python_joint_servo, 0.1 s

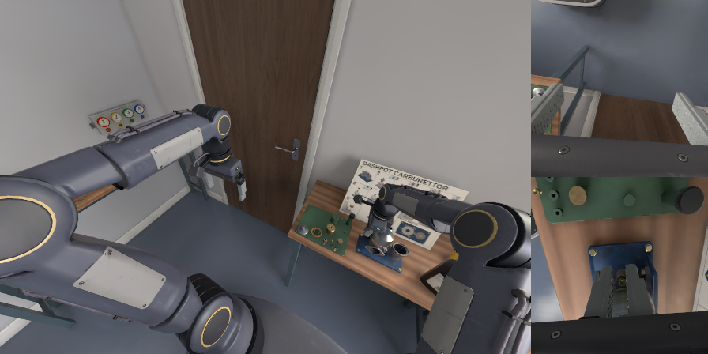R joints -13 49 -13 79 -13 54 106, 565 -165 94, 1 0 -100, 100 -7 1, 12. L joints -7 -7 -8 102 -21 86 1, 332 315 338, 0 0 -100, 0 100 0, 110. Torso joints 525. Base. Camera 49 38 742, 66 32 -68, 44 -90 0
right.servo_j([-0.231, 0.864, -0.222, 1.378, -0.222, 0.935, 1.855])
right.gripper.move(0.012)
left.servo_j([-0.124, -0.127, -0.131, 1.778, -0.368, 1.493, 0.023])
left.gripper.move(0.110)
torso.move(0.525)
base.move(0.000, 0.000, 0.000)

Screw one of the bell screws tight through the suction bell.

right.servo_j([-0.216, 0.881, -0.223, 1.336, -0.218, 0.968, 1.840])
right.gripper.move(0.011)
left.servo_j([-0.124, -0.128, -0.131, 1.779, -0.368, 1.493, 0.023])
